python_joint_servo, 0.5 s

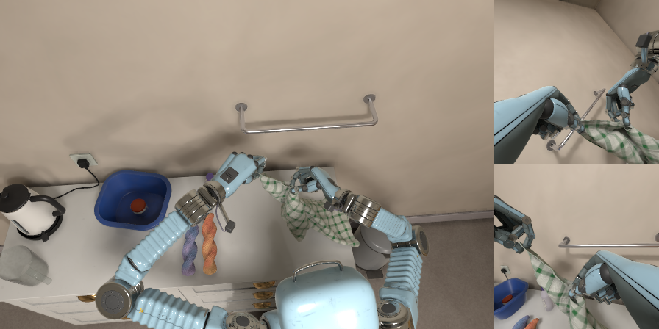R joints 53 41 -12 135 54 -90 86, 470 -7 1226, -5 70 -71, 100 8 0, 0, tips 18 78 126, 18 96 126, 7 71 70, -10 65 58, -22 62 51. L joints 57 87 -16 123 97 -44 17, 474 106 1328, 29 -31 -91, -64 64 -42, 0, tips 17 -79 126, 18 -94 128, 6 -72 80, -9 -65 57, -22 -62 51. Torso joints 442. Camera -44 156 2232, 52 -2 -86, -7 -100 -2
right.servo_j([0.929, 0.718, -0.212, 2.353, 0.944, -1.578, 1.499])
right.gripper.move(0.000)
right.move_thumb(0.018, 0.078, 0.126)
right.move_index(0.018, 0.096, 0.126)
right.move_middle(0.007, 0.071, 0.070)
right.move_ring(-0.010, 0.065, 0.058)
right.move_little(-0.022, 0.062, 0.051)
left.servo_j([0.999, 1.512, -0.282, 2.152, 1.699, -0.770, 0.295])
left.gripper.move(0.000)
left.move_thumb(0.017, -0.079, 0.126)
left.move_index(0.018, -0.094, 0.128)
left.move_middle(0.006, -0.072, 0.080)
left.move_ring(-0.009, -0.065, 0.057)
left.move_little(-0.022, -0.062, 0.051)
torso.move(0.442)

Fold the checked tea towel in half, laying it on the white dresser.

right.servo_j([0.926, 0.718, -0.211, 2.356, 0.941, -1.576, 1.498])
right.gripper.move(0.017)
right.move_thumb(0.016, 0.060, 0.128)
right.move_index(0.016, 0.120, 0.127)
right.move_middle(0.008, 0.068, 0.079)
right.move_ring(-0.009, 0.063, 0.070)
right.move_little(-0.020, 0.060, 0.062)
left.servo_j([1.000, 1.513, -0.281, 2.151, 1.702, -0.772, 0.294])
left.move_thumb(0.018, -0.098, 0.119)
left.move_index(0.022, -0.073, 0.119)
left.move_middle(0.007, -0.070, 0.077)
left.move_ring(-0.010, -0.065, 0.057)
left.move_little(-0.021, -0.062, 0.051)
